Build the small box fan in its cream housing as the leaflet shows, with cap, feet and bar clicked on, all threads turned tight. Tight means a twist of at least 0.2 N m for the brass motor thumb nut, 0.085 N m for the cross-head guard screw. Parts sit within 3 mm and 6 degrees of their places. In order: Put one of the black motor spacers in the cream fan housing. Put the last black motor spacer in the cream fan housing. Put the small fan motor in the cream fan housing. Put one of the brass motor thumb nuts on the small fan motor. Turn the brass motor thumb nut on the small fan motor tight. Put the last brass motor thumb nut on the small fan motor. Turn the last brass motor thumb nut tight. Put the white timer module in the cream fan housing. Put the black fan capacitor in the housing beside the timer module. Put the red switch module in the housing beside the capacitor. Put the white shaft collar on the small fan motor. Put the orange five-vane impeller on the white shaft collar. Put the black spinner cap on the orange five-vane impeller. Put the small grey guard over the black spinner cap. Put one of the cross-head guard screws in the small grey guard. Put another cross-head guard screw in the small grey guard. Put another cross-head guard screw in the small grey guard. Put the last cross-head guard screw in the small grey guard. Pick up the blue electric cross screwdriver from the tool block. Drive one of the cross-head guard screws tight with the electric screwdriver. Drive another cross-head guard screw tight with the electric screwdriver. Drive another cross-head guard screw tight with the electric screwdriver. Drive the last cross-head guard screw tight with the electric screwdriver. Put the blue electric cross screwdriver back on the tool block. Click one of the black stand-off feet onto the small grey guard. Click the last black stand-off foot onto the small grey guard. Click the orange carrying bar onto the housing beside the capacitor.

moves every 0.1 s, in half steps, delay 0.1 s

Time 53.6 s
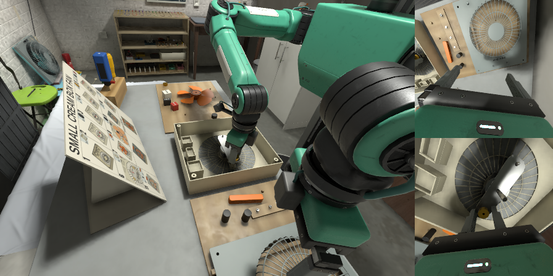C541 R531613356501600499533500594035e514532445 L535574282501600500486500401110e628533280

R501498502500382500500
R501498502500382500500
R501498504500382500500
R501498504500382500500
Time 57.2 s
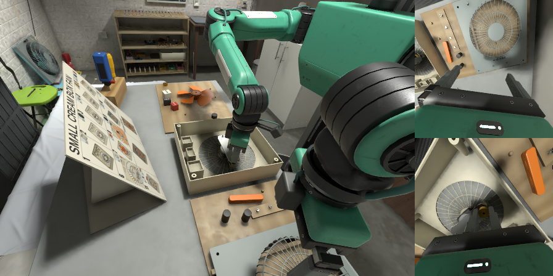C541 R531613356501600500451500413023e514537446 L536574282501600500486500401110e628532280

R501498502500558500500
R501498502500542500500
R501498502500540500500e502494495 Le494504502
R501498502501540502500
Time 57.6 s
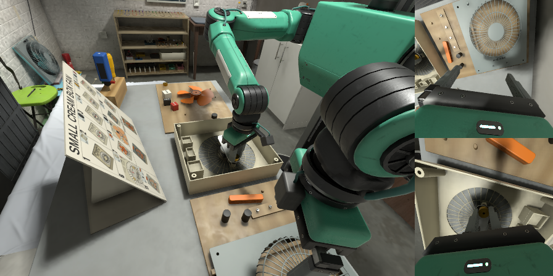C541 R531613356501600500419501441023e514536446 L535574282501600500486500401110e628532280

R501498502501544502500
R501498502498570501500
R501498502498598501500
R501498502498614501500
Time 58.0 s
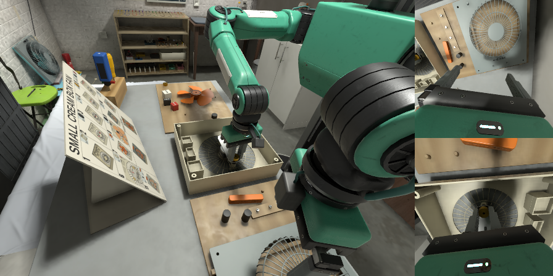C541 R531613356501600499402501479023e514535445 L535574282501600500486500401110e628532280

R501498502500618500500
R501498502500618500500
R501498502501618502500e503490497
R501498502501618502500
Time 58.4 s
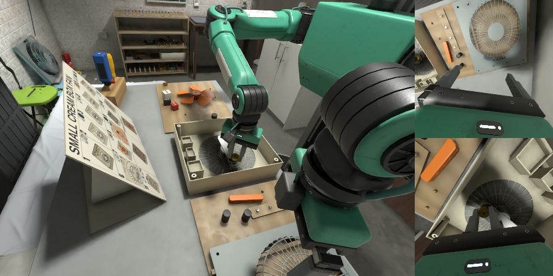C541 R531613356501600499419501559023e514534445 L535574282501600500486500401110e628533280

R501498502501618502500
R499498503500618500500
R499498503498618501500
R499498503501618502500
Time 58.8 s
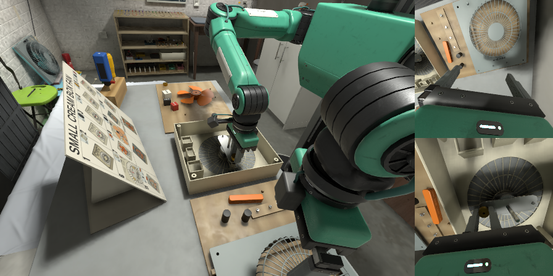C541 R531613356501600499491501600023e514533445 L535574282500600500486500401110e628533280

R499498503501618502500e504486494
R499498503500618500500
R500498504500604500512
R501498504500524500500
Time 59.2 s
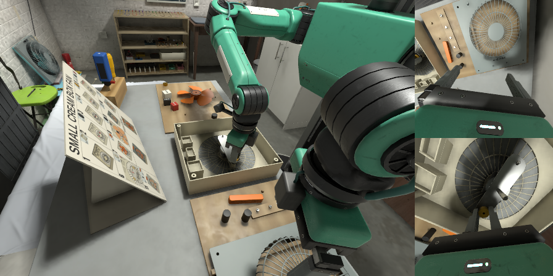C541 R531613356501600499567500574024e514530444 L536574282501600500486500401110e628533280

R501496502500438500500
R503498501500392500500
R501498502500382500500
R501498504500382500500
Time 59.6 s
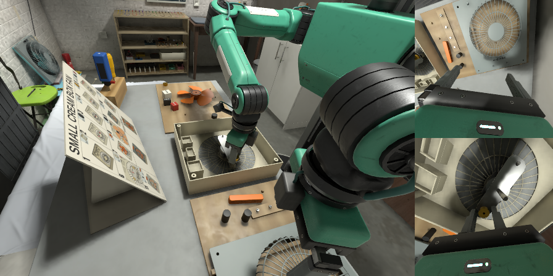C541 R531613356501600500533500594035e514532444 L535574282501600500486500401110e628533280

R501498504500382500500
R501498504500382500500
R501498502500382500500
R501498502498382501500
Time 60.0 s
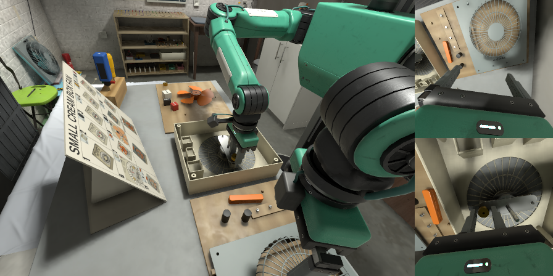C541 R531612356500600500451500587035e514534445 L535574282501600500486500401110e628533280

R501498502499382498500
R501498502499382498500e501502497
R501498502500382500500
R501498502500380500500
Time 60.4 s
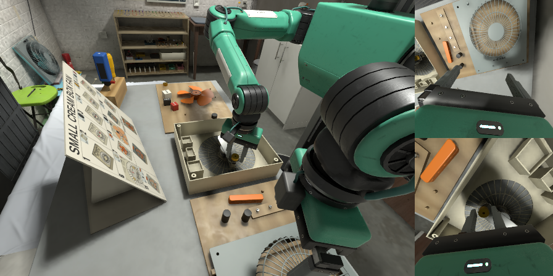C541 R531613356501600500402501521035e514534445 L535574282501600500486500401110e628533280

R501498502500380500500
R501498504500382500500
R501498504500382500500
R501498504500382500500
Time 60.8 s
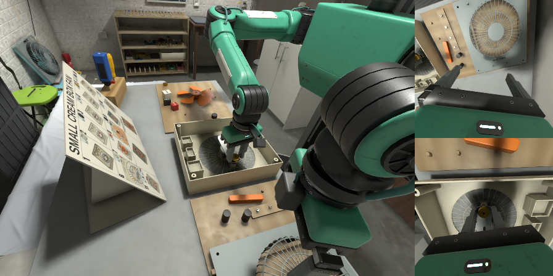C541 R531612356500600500420500440035e514536445 L535574282501600500486500401110e628533280

R501500502499382498500
R501498502499382498500
R501498502500384500500
R501498502500382500500
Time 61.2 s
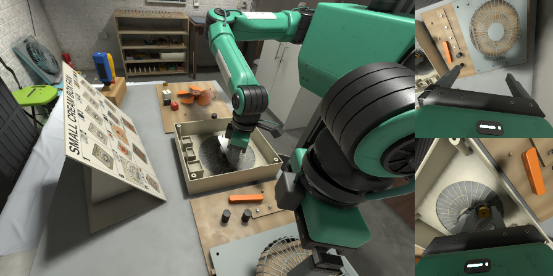C541 R531613356501600499491499400035e513537446 L535574282501600500486500401110e628533280

R501498504500382500500
R501498504500382500500e500502496
R501498502500382500500
R501498502500382500500
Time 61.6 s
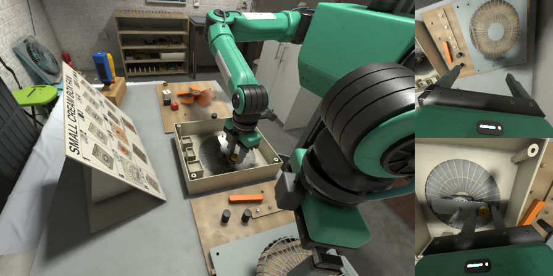C541 R531613356501600499569499427035e513537446 L535574282501600500486500401110e628533280

R501498502500390500500
R501498504500428500500
hold
R501498502500496500500
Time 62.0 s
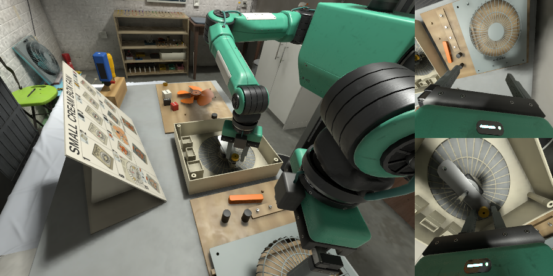C541 R531613356501600500598499482035e513538446 L535574282501600500486500401110e628533280

R501498502
R501498502500508500484
R501498502500546500500
R501498502498590501500
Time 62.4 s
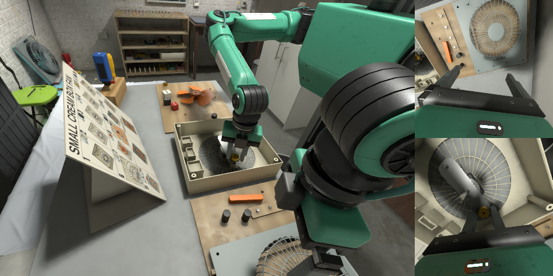C541 R531612356501600500597499477025e513538446 L535574282501600500486500401110e628533280

R501498502498614501500e502498493
R501498502500618500494
R501498502500618500500
R501498502500618500500
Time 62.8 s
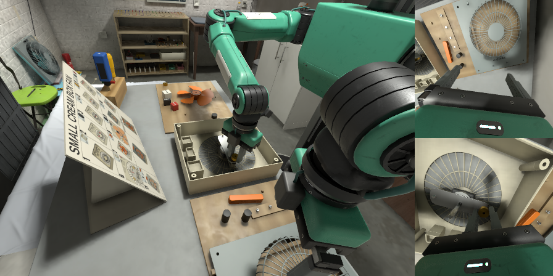C541 R531613356501600500552499415024e513537446 L535574282501600500486500401110e628533280

R501498502500618500500
R501498502500618500500e503496497
R501498502500618500500
R501498502501618502500
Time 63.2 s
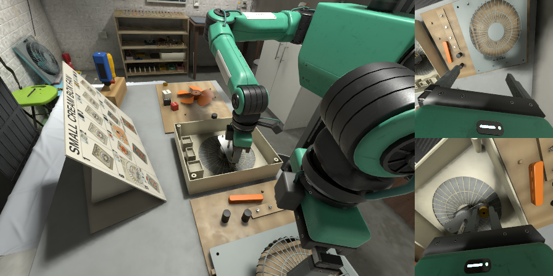C541 R531613356501600499471500404024e514536446 L535574282501600500486500401110e628533280

R501498502501618502500
R501498502498618501500
R501498502498618501500
R501498502498618501500e502490495
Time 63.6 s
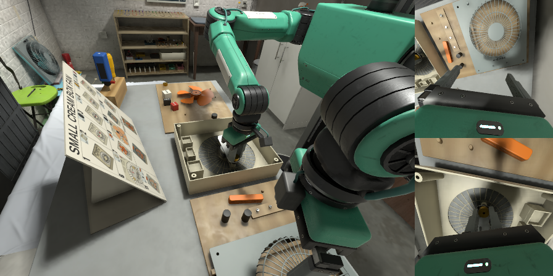C541 R531613356501600500409500459024e514536446 L535574282501600500486500401110e628533280

R501498502500618500500
R501498502500614500500
R501498502501588502500
R501498502501558502500
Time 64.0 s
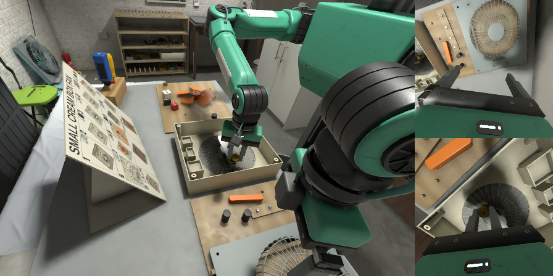C541 R531613356501600500407501538024e514534445 L536574282501600500486500401110e628533280

R501498502500542500500
R501498502498538501500
R501498502498540501500
R501498502500544500500
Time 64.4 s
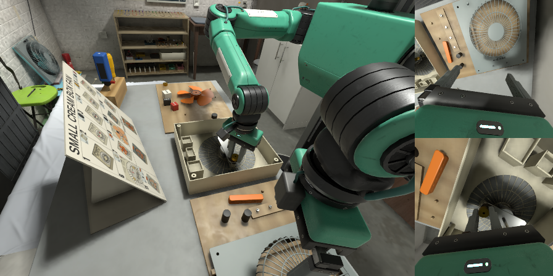C541 R531613356500600499424501565024e514534445 L535574282501600500486500401110e628533280

R501498502500570500500
R501498502500598500500
R501498502500614500500
R501498502501612502500
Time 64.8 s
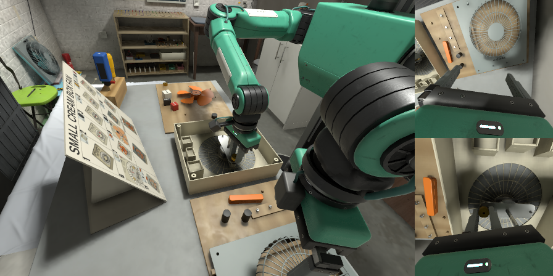C541 R531613356501600500470501595024e514533445 L535574282501600500486500401110e628533280

R501498502501586502500
R501498502500558500500e503490497
R501498502500544500500
R501498502500540500500
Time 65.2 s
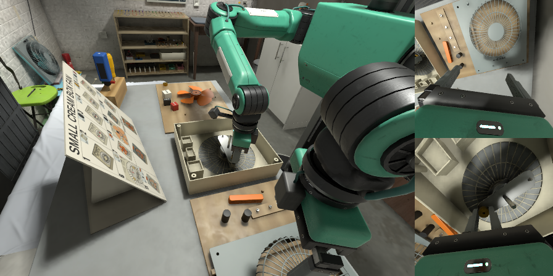C541 R531613356501600500526500597024e514531444 L535574282501600500486500401110e628533280

R501498502500538500500
R501498504498544501500
R500498504498570501500
R500498504500584500511
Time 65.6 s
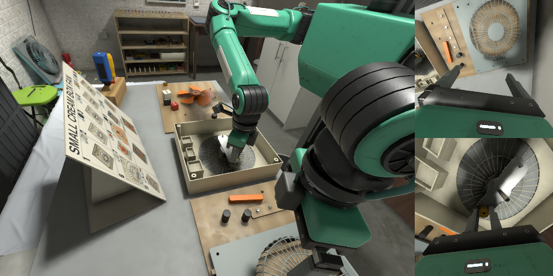C541 R531613356500600499555500583024e514530444 L535574282501600500486500401110e628533280

R501498504500520500500
R501498502500438500500
R501498502500392500500
R501498502500382500500
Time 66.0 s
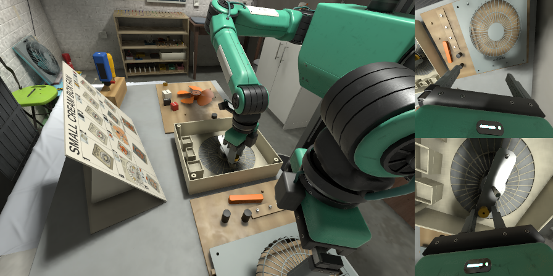C541 R531613356501600499552500585035e514531445 L535574282501600500486500401110e628533280

R501498502500382500500
R501498502500380500500
R501498504500382500500
R501498504500382500500
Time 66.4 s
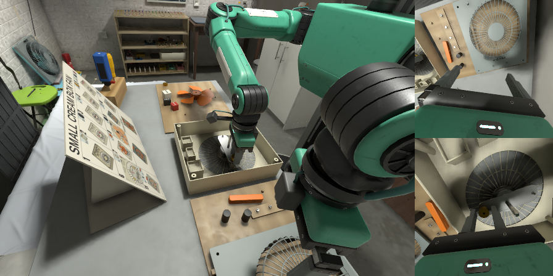C541 R531613356501600500470500595035e514534445 L535574282501600500486500401110e628533280

R501498502500382500500
R501498502500382500500e501504497
R501498502500382500500
R501498502500382500500
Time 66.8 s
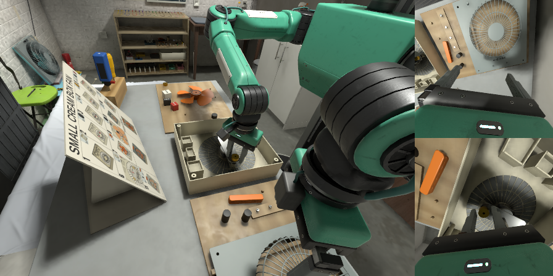C541 R531613356500600500409500541035e514534445 L535574282501600500486500401110e628533280

R501498504499382498500
R501498504499384498500
R501498502500382500500
R501498502500382500500
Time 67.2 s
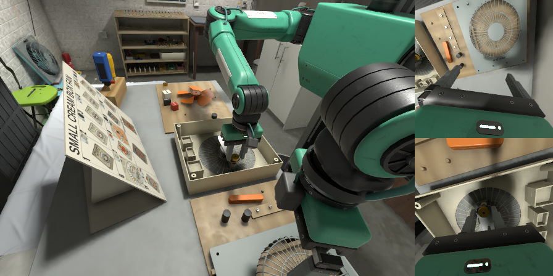C541 R531613356501600500409500459035e514536445 L535574282501600500486500401110e628533280

R501498502500382500500
R501498502500382500500
R501498502500382500500e501504497
R501498504499382498500
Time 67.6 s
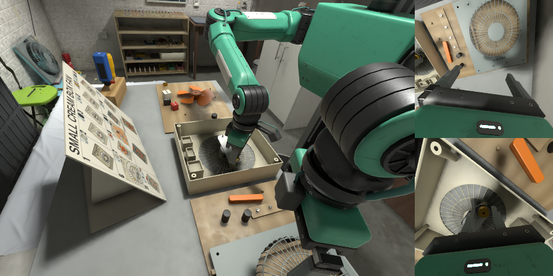C541 R531613356500600500470500405035e514537446 L535574282501600500486500401110e628533280

R501498504499382498500
R501498502500382500500
R501498502500382500500
R503498501500382500500
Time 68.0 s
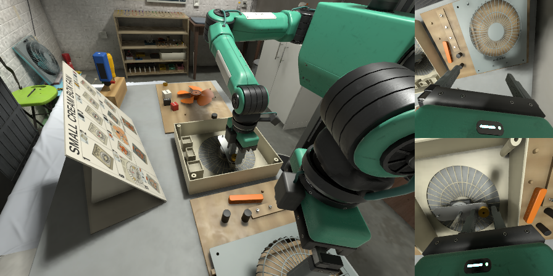C541 R531612356501600499551499414035e513538446 L535574282501600500486500401110e628533280

R501498504500382500500
R501498504500388500500
R501500502500428500500
hold
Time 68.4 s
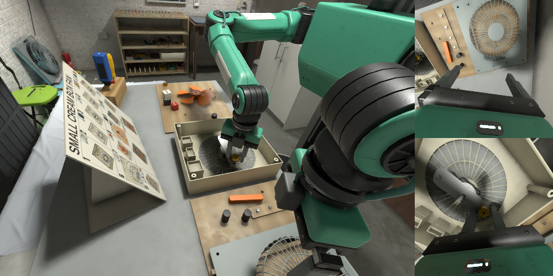C541 R531612356501600500597499477035e513539446 L535574282501600500486500401110e628533280

R501498502
hold
R501496502500508500484
R501498502500546500500e501492497
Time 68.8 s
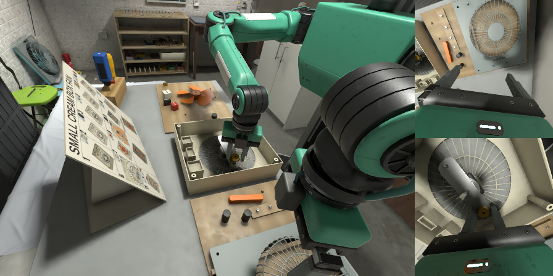C541 R531613356501600500598499481035e513539446 L535574282501600500486500401110e628533280

R501498502500590500500
R501498502501614502500
R501498502501618502494
R501498502498618501500
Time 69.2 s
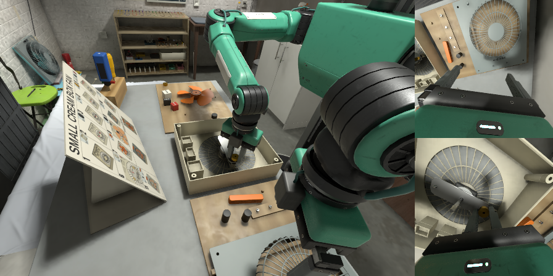C541 R531613356501600500569500427025e514537445 L535574282501600500486500401110e628533280

R501498502498618501500
R501498502498618501500
R503498501498618501500
R503498501500618500500
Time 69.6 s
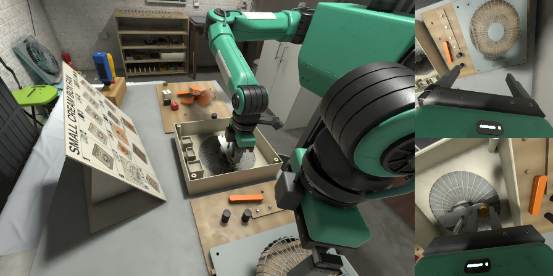C541 R531613356501600500491500400025e514537446 L535574282501600500486500401110e628533280

R503498501500620500500e503494492
R501498502498620501500
R501498502498614501500
R501498502498586501500
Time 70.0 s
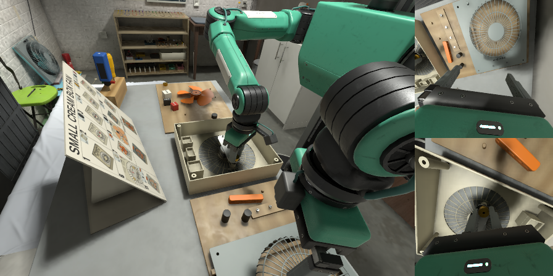C541 R531613356501600500419500441025e514536445 L535574282501600500486500401110e628532280

R501498502500558500500
R501498502500542500500
R501498502500540500500
R501498502498540501500
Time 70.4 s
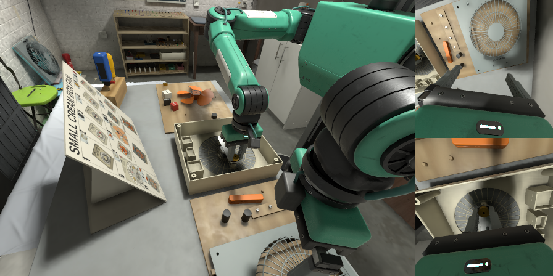C541 R531613356501600500402501479025e514536445 L536574282501600500486500401110e628532280

R501498502498544501500
R501498502500570500500
R501498502500598500500e503494492
R501498502501614502500
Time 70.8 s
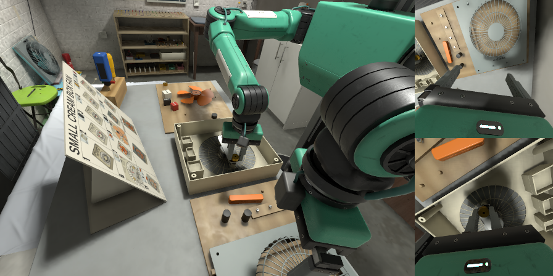C541 R531613356501600500402501522025e514535445 L535574282501600500486500401110e628532280

R501498502501618502500
R501496502500618500500
R499496503498612501500
R499496503499588503500
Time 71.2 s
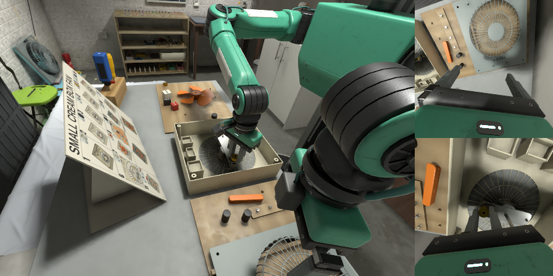C541 R531613356501600500451501587025e514534445 L535574282501600500486500401110e628533280

R500496504501560502500
R501496504500542500500
R501496504500538500500
R501496504500540500500e503494492
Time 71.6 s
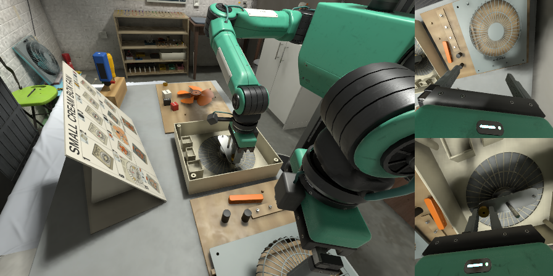C541 R531613356500600499491501600025e514533445 L535574282501600500486500401110e628533280

R501496504500544500500
R501496504500570500500
R501496504500598500500
R501496504500614500500
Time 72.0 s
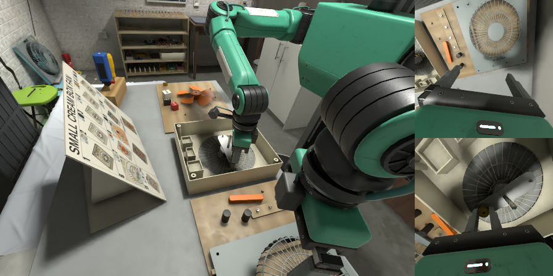C541 R531613356501600499533500594025e514532445 L535574282501600500486500401110e628533280

R501496504500602500510
R501496504500524500500
R501496504500440500500
R501498502500392500500
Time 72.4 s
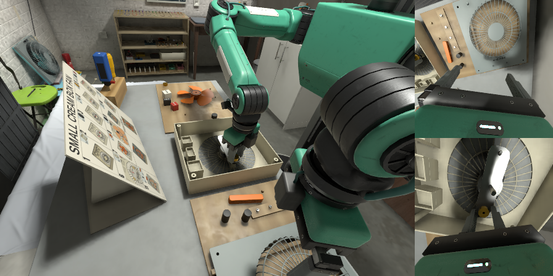C541 R531612356501600499568500573035e514531445 L535574282501600500486500401110e628533280

R501500502500382500500
R501500502500382500500
R501498502500382500500e501506497
R501498502500382500500
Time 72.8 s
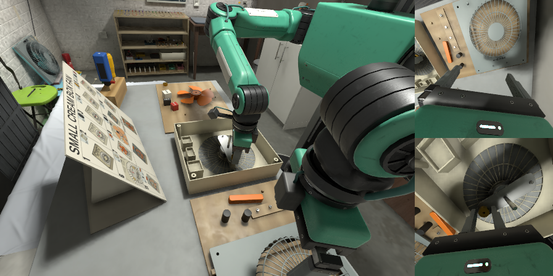C541 R531613356501600500491500600035e514533445 L535574282501600500486500401110e628533280

R501498502500382500500
R501500504500382500500
R501498502500382500500
R501498502499382498500
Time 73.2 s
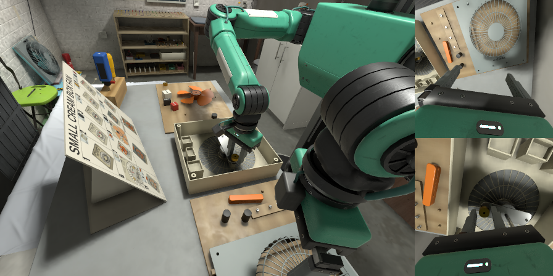C541 R531613356500600500420500560035e514534445 L535574282501600500486500401110e628533280

R501496502499382498500
R501498504500382500500
R501498504500382500500
R501500502500382500500e501506497
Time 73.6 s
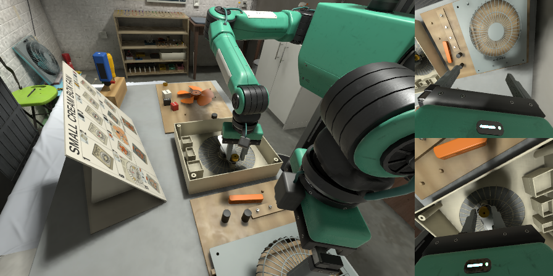C541 R531613356500600500402500479035e514536445 L535574282501600500486500401110e628533280

R501498502500382500500
R501498502500382500500
R501498502499382498500
R501498502499382498500
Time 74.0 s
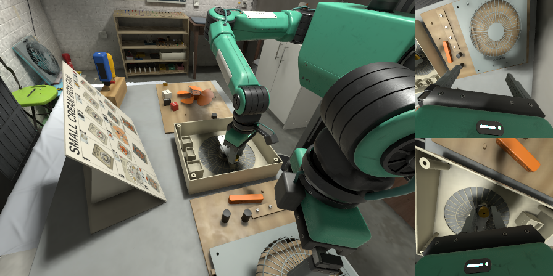C541 R531613356500600500450500413035e514537446 L535574282501600500486500401110e628533280

R501498502500382500500
R501498504500384500500
R501498504500382500500
R501498502500382500500e501500497
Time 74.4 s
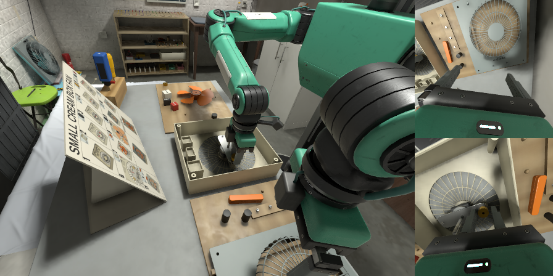C541 R531613356501600500532499405035e513538446 L535574282501600500486500401110e628533280

R501498502500382500500
R501498502500382500500
R501498504500390500500
R501498504500428500500
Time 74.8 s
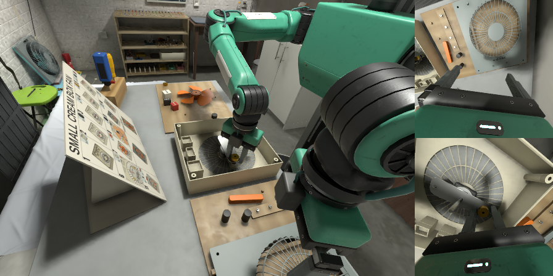C541 R531613356501600499592499461035e513538446 L535574282501600500486500401110e628533280

hold
hold
hold
R501498502500548500484
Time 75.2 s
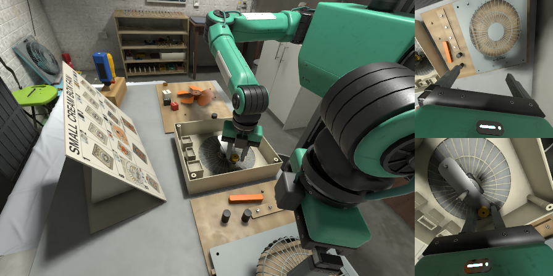C541 R531613356501600500598499482035e513538446 L535574282501600500486500401110e628533280

R501498502500594500500
R501498502500616500500
R501498502498618501500e500496496
R501498502498618501500
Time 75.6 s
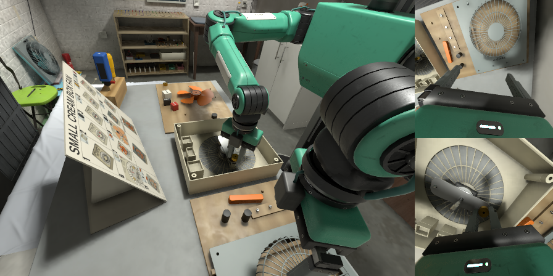C541 R531613356501600500568499427023e513538446 L535574282501600500486500401110e628533280

R501498502500618500500
R501498502500618500500
R501498502500618500500
R501498502500618500500
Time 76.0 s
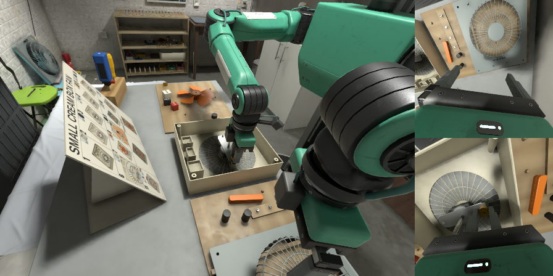C541 R531613356501600500491500400023e513537446 L535574282501600500486500401110e628533280

R501498502500618500500e503494492
R501498502501618502500
R501498502501618502500
R500498500498620501500
